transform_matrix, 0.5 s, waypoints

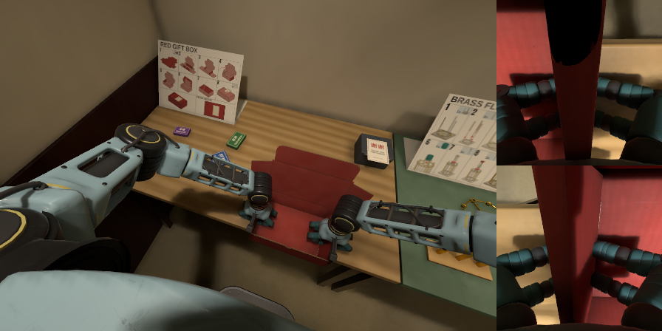R 395 -147 769, 0 -5 -100, -1 100 -5, 17, tips 19 -15 106, 19 18 106, -19 18 107, -19 -15 106. L 395 91 756, 0 0 -100, 1 100 0, 4, tips 19 10 107, 19 -10 106, -19 -10 106, -19 10 106. Base. Head 20 54. Camera 120 24 1473, 55 20 -81, 34 -94 0
right matrix: -1.000 -0.011 -0.001 0.395 -0.011 0.999 -0.048 -0.147 0.002 -0.048 -0.999 0.769; gripper: 0.017; thumb: 0.019 -0.015 0.106; index: 0.019 0.018 0.106; middle: -0.019 0.018 0.107; ring: -0.019 -0.015 0.106
left matrix: -1.000 0.011 0.001 0.395 0.011 1.000 -0.001 0.091 -0.001 -0.001 -1.000 0.756; gripper: 0.004; thumb: 0.019 0.010 0.107; index: 0.019 -0.010 0.106; middle: -0.019 -0.010 0.106; ring: -0.019 0.010 0.106
base: 0.000 0.000 0.000
head: 0.349 0.949

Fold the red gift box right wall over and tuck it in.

right matrix: -1.000 -0.013 -0.002 0.396 -0.013 0.999 -0.050 -0.149 0.002 -0.050 -0.999 0.768; gripper: 0.000; thumb: 0.019 -0.009 0.101; index: 0.019 0.004 0.098; middle: -0.019 0.007 0.100; ring: -0.019 -0.004 0.098
left matrix: -1.000 0.018 -0.001 0.393 0.018 1.000 0.000 0.094 0.001 0.000 -1.000 0.747; gripper: 0.000; thumb: 0.019 0.005 0.103; index: 0.019 -0.002 0.100; middle: -0.019 -0.003 0.101; ring: -0.019 0.002 0.101
